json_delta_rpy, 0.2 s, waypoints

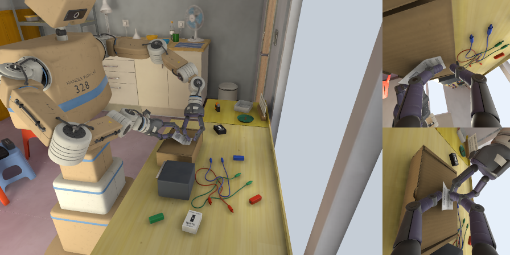R 453 -13 104, 62 59 -51, 66 -5 75, 13, tips 0 -15 146, 0 15 147. L 529 -11 87, 2 -64 -77, 96 -21 19, 13, tips 0 15 146, 0 -15 147. Base. Camera 671 -916 633, -14 87 -48, 99 16 0

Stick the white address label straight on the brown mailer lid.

{"right": {"position": {"x": -1.7, "y": 0.5, "z": 0.6}, "rotation": {"roll": 0.1, "pitch": 0.1, "yaw": 0.1}, "grip": 0.10, "thumb": {"thumb_x": 0.0, "thumb_y": 0.0, "thumb_z": -0.2}, "index": {"index_x": 0.0, "index_y": 0.1, "index_z": 0.0}}, "left": {"position": {"x": -0.6, "y": 0.5, "z": -5.7}, "rotation": {"roll": 0.4, "pitch": -0.1, "yaw": 0.1}, "grip": 0.17, "thumb": {"thumb_x": 0.0, "thumb_y": 0.5, "thumb_z": 0.1}, "index": {"index_x": 0.0, "index_y": -8.7, "index_z": 3.0}}}
